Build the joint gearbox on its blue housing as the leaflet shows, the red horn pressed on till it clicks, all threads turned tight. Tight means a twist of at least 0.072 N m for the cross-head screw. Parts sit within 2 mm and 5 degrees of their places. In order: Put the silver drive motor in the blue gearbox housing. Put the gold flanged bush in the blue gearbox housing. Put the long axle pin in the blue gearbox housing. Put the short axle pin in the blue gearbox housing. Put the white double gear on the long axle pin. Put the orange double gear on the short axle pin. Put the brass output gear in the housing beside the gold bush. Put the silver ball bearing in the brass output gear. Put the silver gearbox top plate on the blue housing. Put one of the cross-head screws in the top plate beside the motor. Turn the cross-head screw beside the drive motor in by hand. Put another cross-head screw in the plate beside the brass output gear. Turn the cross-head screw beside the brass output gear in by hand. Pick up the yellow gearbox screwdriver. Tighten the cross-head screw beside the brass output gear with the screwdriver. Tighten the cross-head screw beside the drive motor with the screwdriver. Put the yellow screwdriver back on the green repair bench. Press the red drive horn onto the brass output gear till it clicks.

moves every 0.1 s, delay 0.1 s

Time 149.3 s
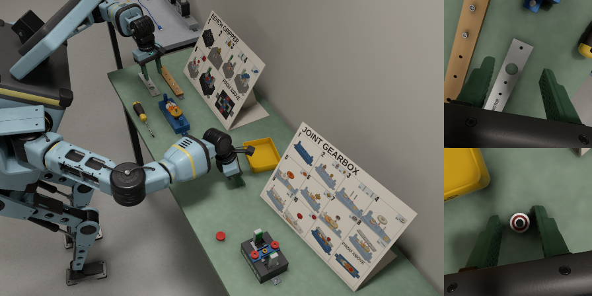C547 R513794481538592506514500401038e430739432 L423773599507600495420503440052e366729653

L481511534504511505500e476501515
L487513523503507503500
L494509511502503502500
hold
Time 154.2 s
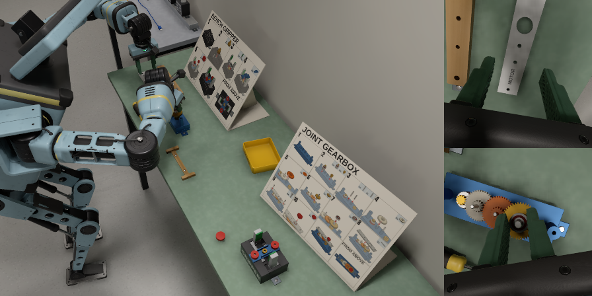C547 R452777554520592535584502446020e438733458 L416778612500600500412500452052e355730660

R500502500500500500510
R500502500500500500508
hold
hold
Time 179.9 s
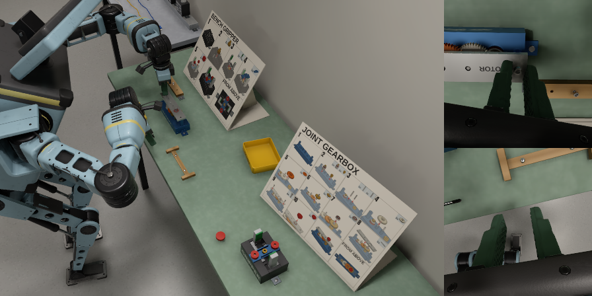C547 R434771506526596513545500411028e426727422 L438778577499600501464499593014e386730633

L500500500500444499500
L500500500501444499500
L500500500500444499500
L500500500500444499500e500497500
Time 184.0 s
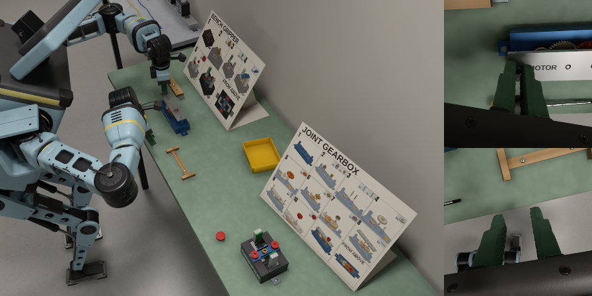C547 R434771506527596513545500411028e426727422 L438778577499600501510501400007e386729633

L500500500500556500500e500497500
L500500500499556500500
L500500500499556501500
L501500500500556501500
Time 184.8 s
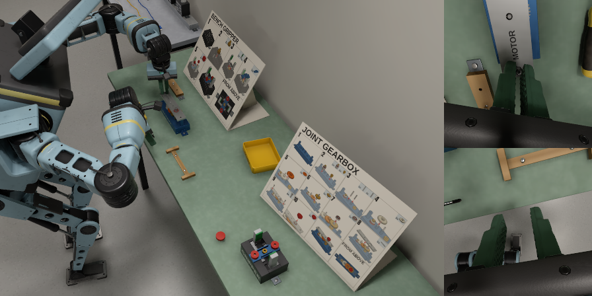C547 R434771506527596513545500411028e426727422 L438778577500600501400500499007e386729633

L500500500500556501500
L500500500500555501500
L500500500500555501500e499497501
L500500500499556501500
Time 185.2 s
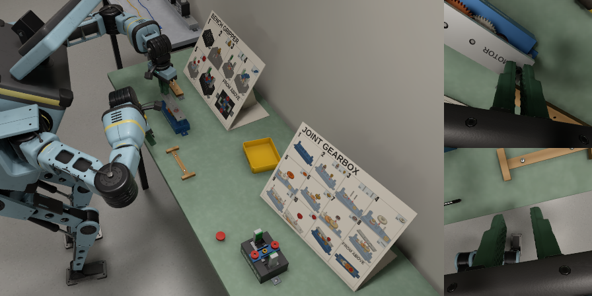C547 R434771506527596513545500411028e426727422 L438778577499600501431499573007e386730633

L500500500499556501500
L500500500500556500500
L500500500500556500500
L500500500500556501500
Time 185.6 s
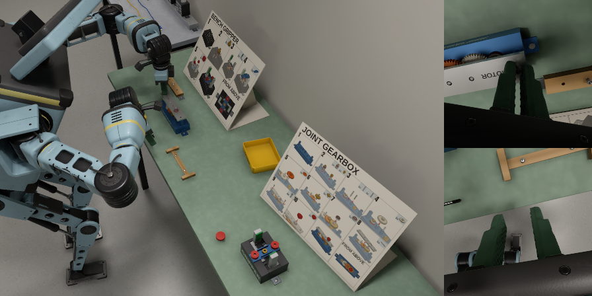C547 R434771506527596513545500411028e426727422 L438778577500600501508499600007e386730633

L500500500500552501500
L500500500500533500500
L500500500500512500500
hold
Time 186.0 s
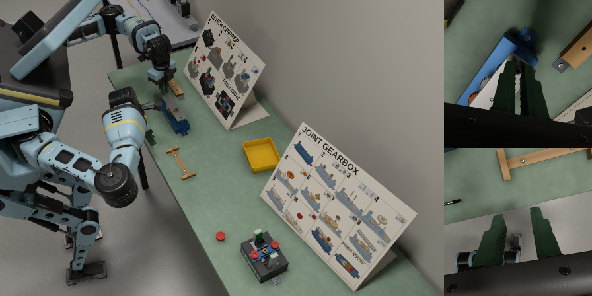C547 R434771506527596513545500411028e426727422 L438778577500600501563500578007e386730633

hold
L500500500500500500510
L500500500500500500507
L500500500500496500500
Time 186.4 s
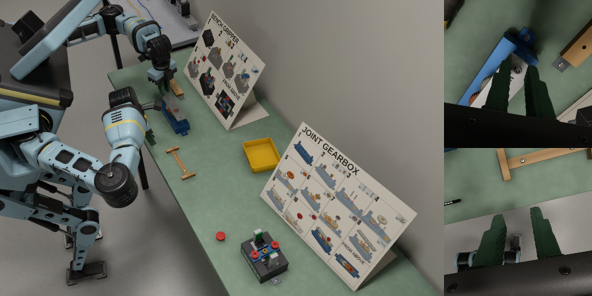C547 R434771506527596513545500411028e426727422 L438778577500600501563500577017e386730633

L500500500500476500500
L500500500500455500500e499497501
L500500500500445499500
L500500500500443499500
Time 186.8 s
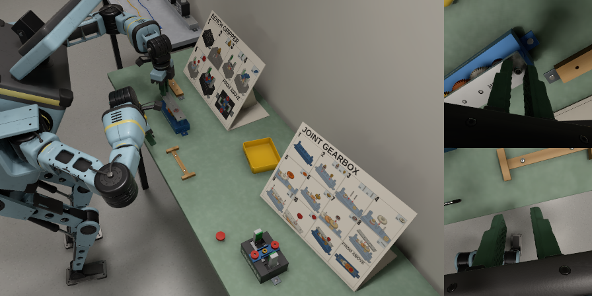C547 R434771506527596513545500411028e426727422 L438778577499600501524500597014e386730633

L500500500500443500500
L500500500500443500500
L500500500501442499500
L500500500501442499500
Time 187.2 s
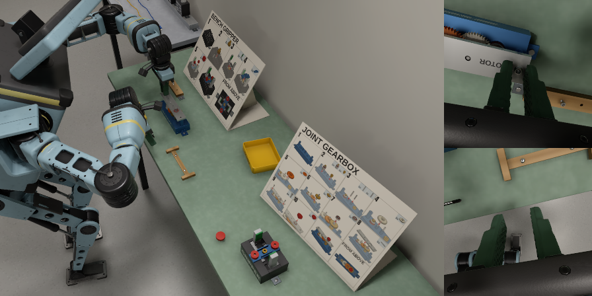C547 R434771506526596513545500411028e426727422 L438778577499600501443499582014e386730633

L500500500500443500500e500496500
L500500500500443500500
L500499500500443499500
L500500500500442499500
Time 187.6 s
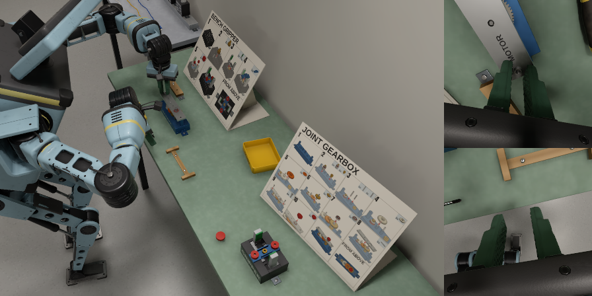C547 R434771506526596513545500411028e426727422 L438778577499600501401499511014e386729633

L500500501500442499500
L500500500501443500500
L500500500501443500500
L500500500500443499500e500497500
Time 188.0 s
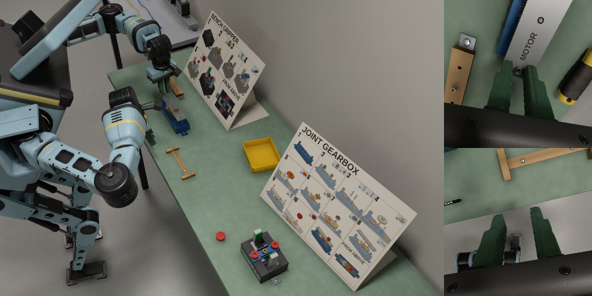C547 R434771506527596513545500411028e426727422 L438778577499600501426500432014e386729633

L500500500500443499500
L500500500500443499500
L500500500501443500500
L500500500501443500500
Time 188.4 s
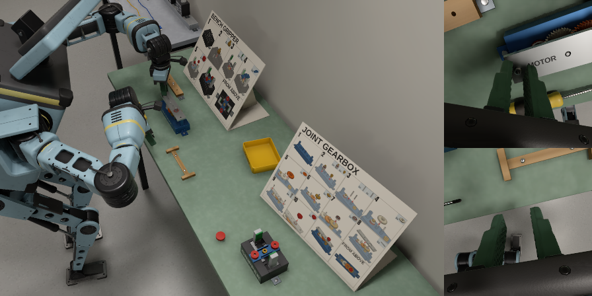C547 R434771506527596513545500411028e426727422 L438778577500600501502501400014e386729633

L500500500500443499500
L500500500500443499500e500495500
L500500500500442500500
L500500500500442500500
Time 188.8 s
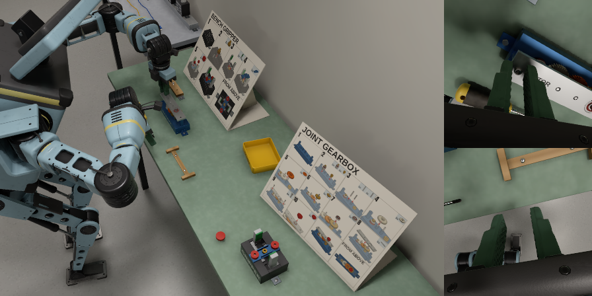C547 R434771506527596513545500411028e426727422 L438778577500600501577501436014e386728633

L500500500500443500500
L500500500501443500500
L500500500501444500500
L500500500500460499500
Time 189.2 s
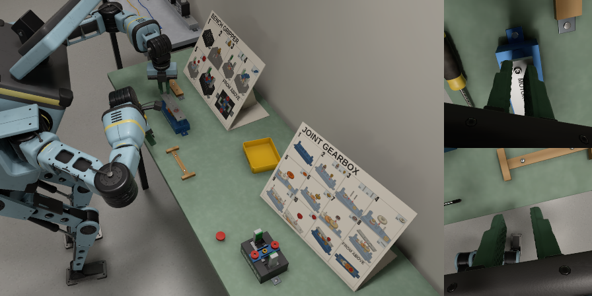C547 R434771506527596513545500411028e426727422 L438778577499600501599501515014e386728633

L500500500500482499500
L500500500
hold
L500500500500500501486
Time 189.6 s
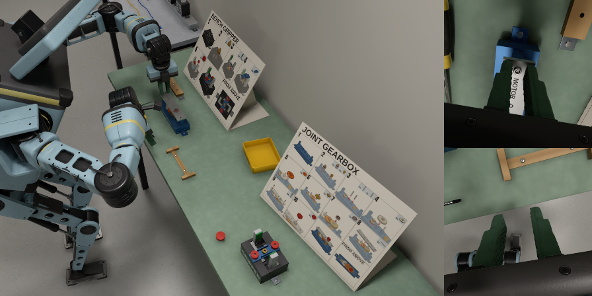C547 R434771506527596513545500411028e426727422 L438778577500600501592500540014e386728633

hold
hold
hold
L501500500500501499500
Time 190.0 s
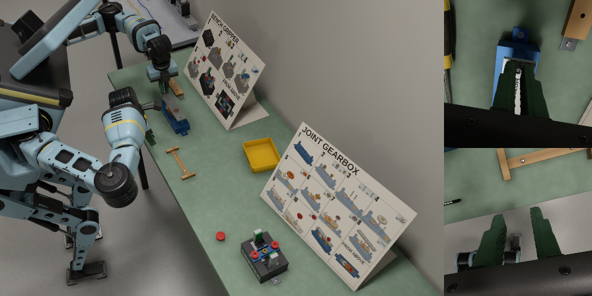C547 R434771506527596513545500411028e426727422 L438778577499600501592501540007e386728633

L501500500500517500500
L501500500500539500500
L501500500499552500500
L501500500499556500500
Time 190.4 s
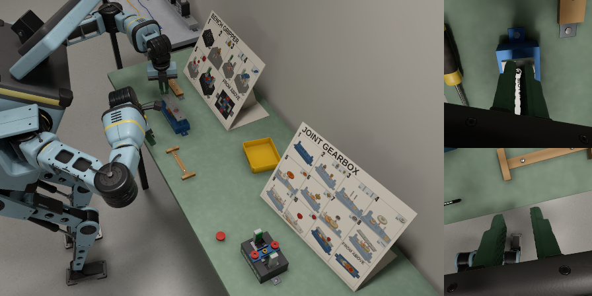C547 R434771506527596513545500411028e426727422 L438778577499600501600501504007e386728633

L501500500500556500500
L501500500500556500500e500497500
L501500500500556501500
L500500500500556501500
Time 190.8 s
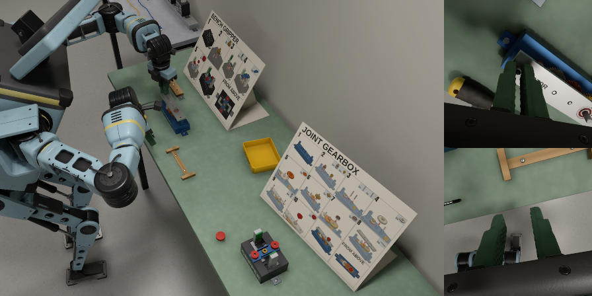C547 R434771506527596513545500411028e426727422 L438778577500600501570501429007e386728633

L500500500500556500500
L500500500500556500500
L500500500499556501500
L500500500499555501500
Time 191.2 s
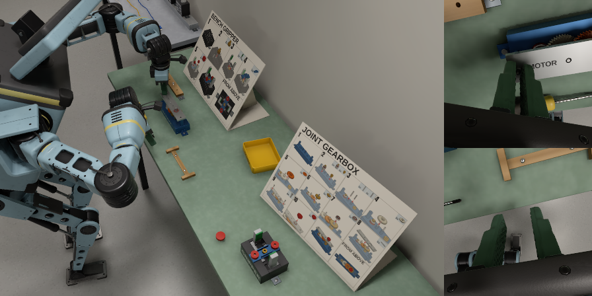C547 R434771506527596513545500411028e426727422 L438778577500600501495501400007e386729633

L500500500500556500500
L500500500500556500500
L500500500500556501500
L500500500500556501500
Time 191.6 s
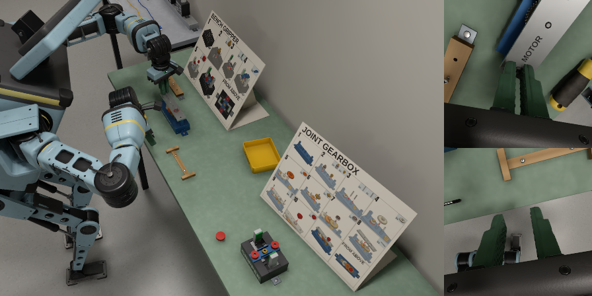C547 R434771506527596513545500411028e426727422 L438778577500600501423500436007e386729633

L500500500499556501500e500498500
L500500500499555501500
L500500500500556501500
L501500500500556500500
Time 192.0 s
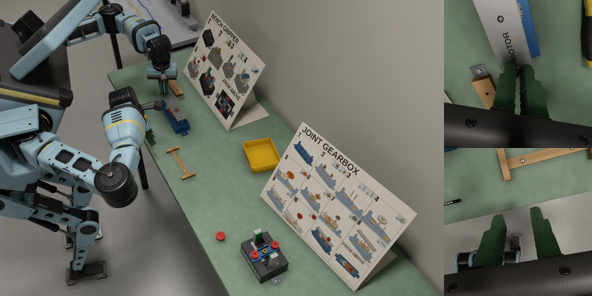C547 R434771506527596513545500411028e426727422 L438778577499600501401499514007e386729633

L501500500499556501500
L501500500499556501500
L500500500500556500500
L500500500500556500500
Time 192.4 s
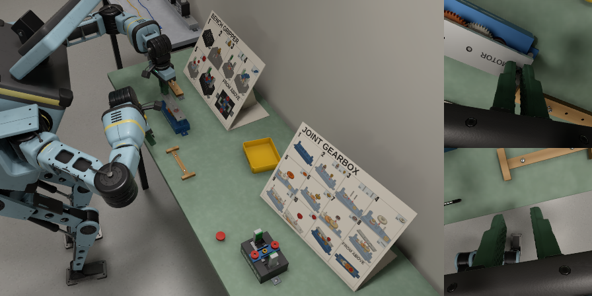C547 R434771506527596513545500411028e426727422 L438778577499600501444499583007e386730633

L501500500500556501500
L501500500500556501500
L501500500500556500500e500497500
L500500500500555500500
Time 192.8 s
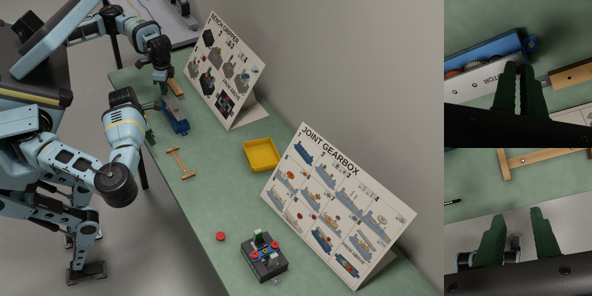C547 R434771506527596513545500411028e426727422 L438778577499600501523499597007e386730633

L500500500500539500500
L500500500500517500500
hold
hold
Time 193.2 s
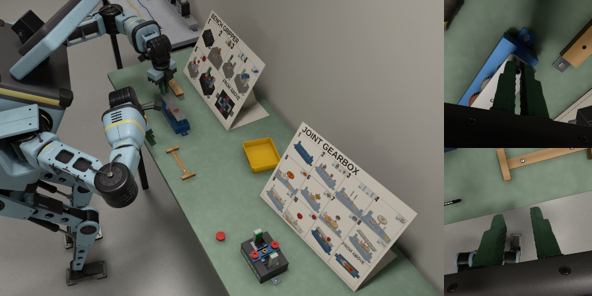C547 R434771506527596513545500411028e426727422 L438778577500600501564499577007e386730633

L500500500500500500510
L500500500500500500507
hold
hold
L500500500500493500500
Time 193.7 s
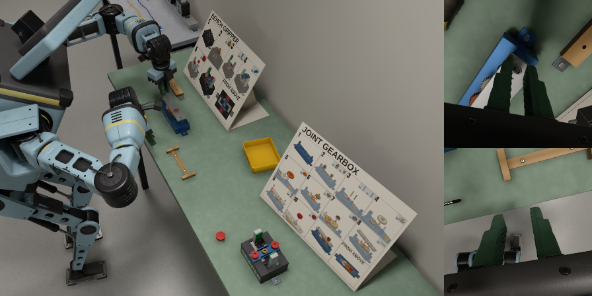C547 R434771506527596513545500411028e426727422 L438778577500600501564499577014e386730633

L500500500500472500500
L500500500500453500500
L500500500500446500500
L500500500500445499500
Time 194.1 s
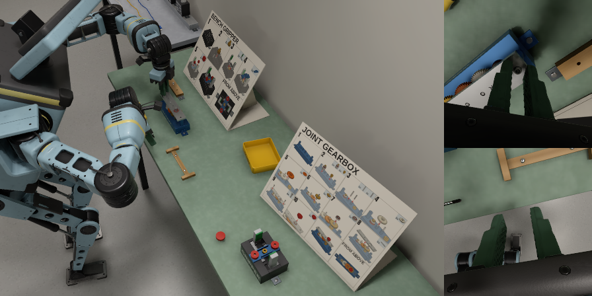C547 R434771506527596513545500411028e426727422 L438778577499600501531499595014e386730633

L500500500500444499500e501497499
L500500500500444500500
L500500500500444500500
L500500500500444499500
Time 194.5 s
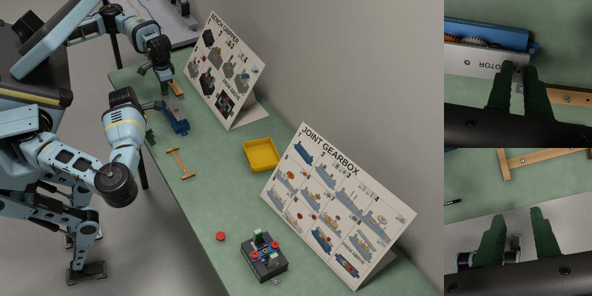C547 R434771506527596513545500411028e426727422 L438778577499600501451499587014e386729633

L500500500501444499500
L500500500501444500500e499497501
L500500500500445500500
L500500500500445499500
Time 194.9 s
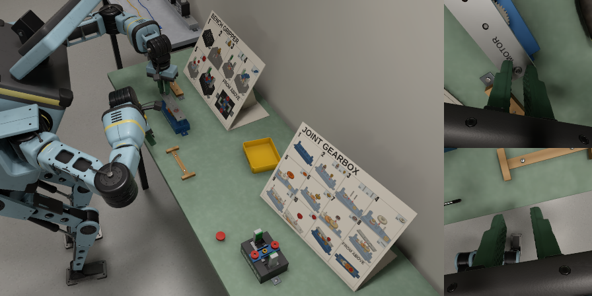C547 R434771506526596513545500411028e426727422 L438778577499600501403499522014e386729633

L500500500500444499500
L500500500500444499500
L501500500500444500500
L500500500501444500500e501497498
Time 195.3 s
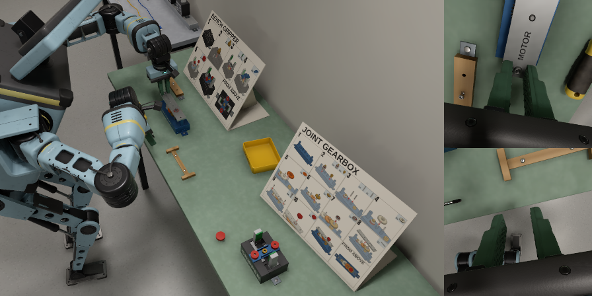C547 R434771506527596513545500411028e426727422 L438778577500600501417500444014e386729633

L500500500501444500500
L500500500500444499500
L500501500500444499500
L500500500501444499500
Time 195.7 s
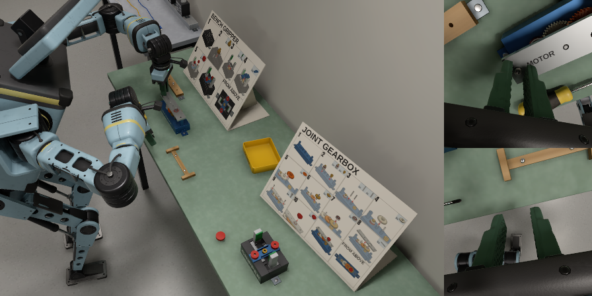C547 R434771506527595513545500411028e426727422 L438778577499600501486500401014e386729633

L500500500501444500500e500496500
L500500500500444500500
L500499500500444499500
L500499500500444499500
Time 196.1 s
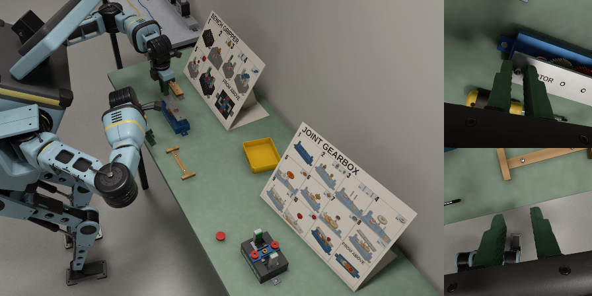C547 R434771506526596513545500411028e426727422 L438779577499600501564501423014e386728633

L500500500500444500500
L500500500500444500500
L500500500501444500500
L500500500501451500500e501496498
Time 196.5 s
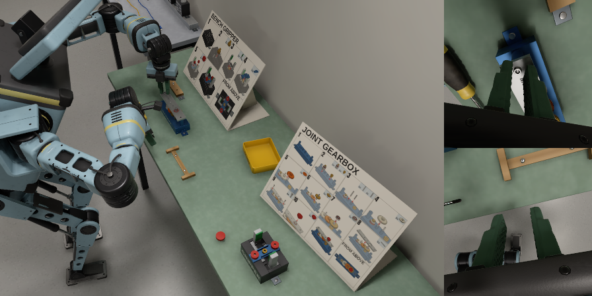C547 R434771506527596513545500411028e426727422 L438778577499600500600501495014e386728633

L500500500500472500500
hold
L500501500500499500500
L500500500
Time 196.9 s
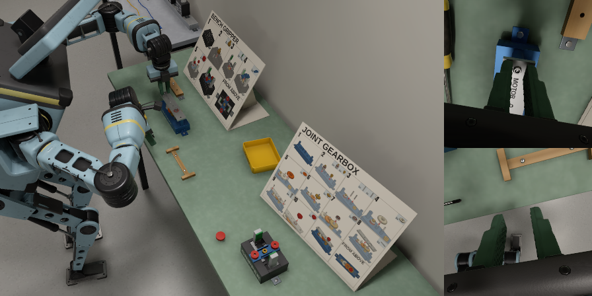C547 R434771506527596513545500411028e426727422 L438778577499600501592501540014e386727633

hold
L500500500500500500486
hold
hold
hold
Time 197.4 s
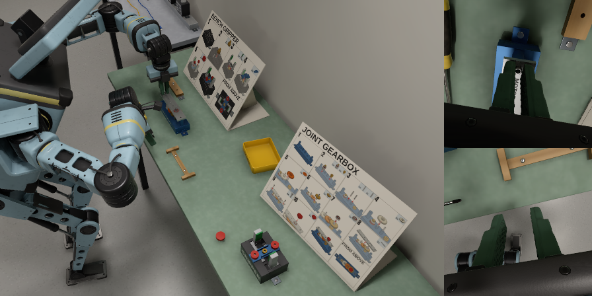C547 R434771506527596513545500411028e426727422 L438778577499600501592500540008e386727633

L500500500500507500500
L500500500500528500500
L500500500500547500500
L500500500500555501500
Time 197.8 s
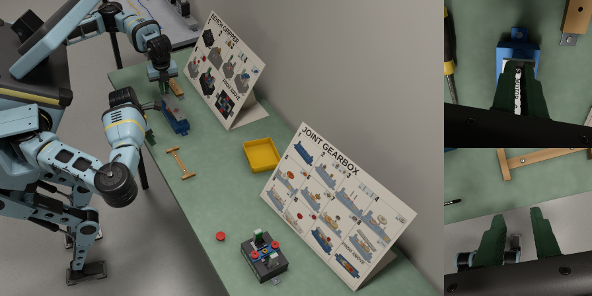C547 R434771506527596513545500411028e426727422 L438778577499600501597500523007e386728633

L500500500500556501500
L501500500499555501500
L500500500499556500500
L500500500500556500500
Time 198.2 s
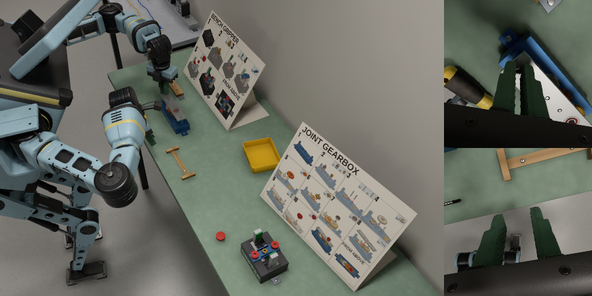C547 R434771506527596513545500411028e426727422 L438778577499600501583501445007e386728633

L500500500500556500500
L500500500500556501500
L500500500499556501500e501498499
L500500500499556501500
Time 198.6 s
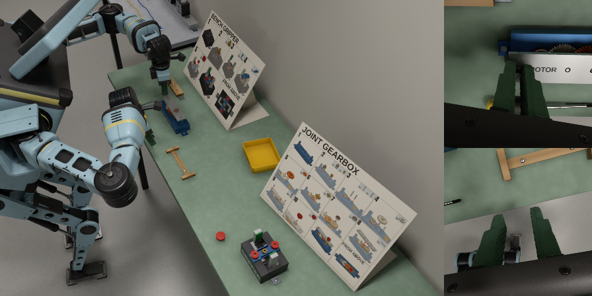C547 R434771506527596513545500411028e426727422 L438778577500600501516501401007e386729633

L500500500499556500500
L500500500500556500500
L500500500500556500500
L500500500500555501500
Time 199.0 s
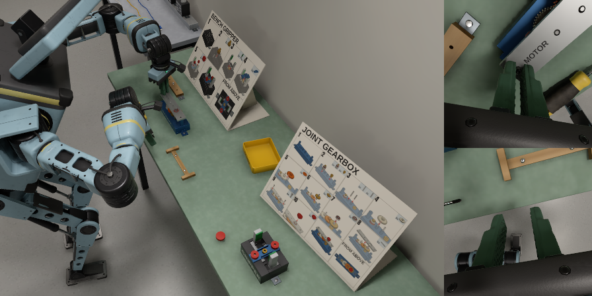C547 R434771506526596513545500411028e426727422 L438778577500600501437500422007e386729633

L500500500500555501500
L500500500499556501500
L500500500499556501500
L500500500500556501500
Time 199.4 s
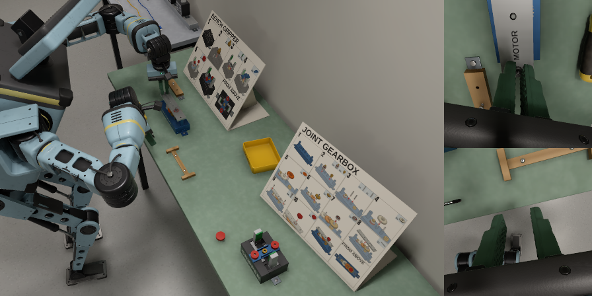C547 R434771506527596513545500411028e426727422 L438778577500600501400500493007e386730633

L500500500500556501500
L500500500500556501500e500497500
L500500500500556501500
L500500500500556501500
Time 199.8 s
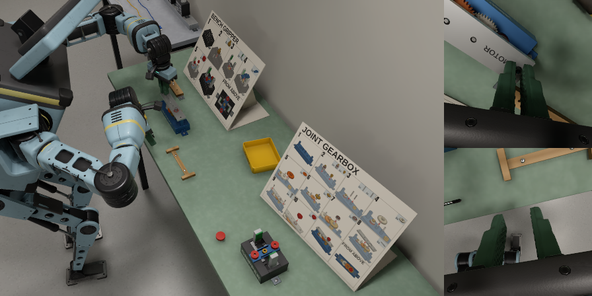C547 R434771506526596513545500411028e426727422 L438778577500600501428499569007e386730633

L500500500500556501500
L500500500499556501500
L500500500499556501500
L500500500500556500500
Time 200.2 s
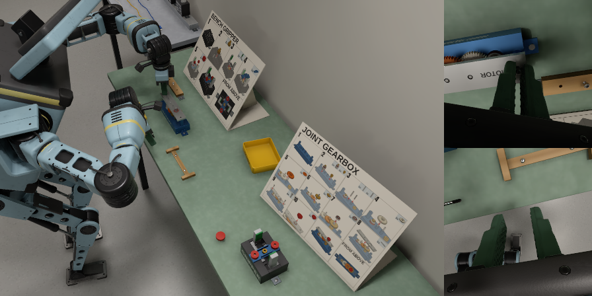C547 R434771506527596513545500411028e426727422 L438778577499600501502499600007e386730633

L500500500500549500500
L500500500500528500500
L500500500500509500500
hold
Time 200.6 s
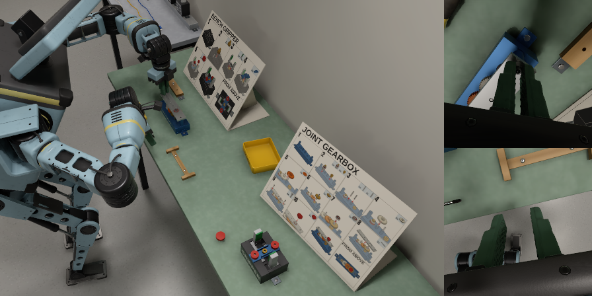C547 R434771506527596513545500411028e426727422 L438778577500600501563500578007e386730633

hold
L500500500500500500510
L500500500500500500508
hold
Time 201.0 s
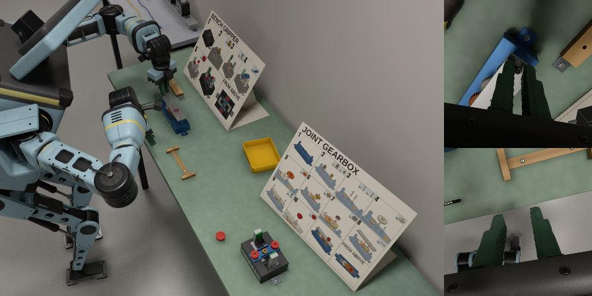C547 R434771506527596513545500411028e426727422 L438778577500600501564500577017e386730633

hold
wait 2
L498489502499492500500
L496480503499483499500
L492482505498472498500e492489511
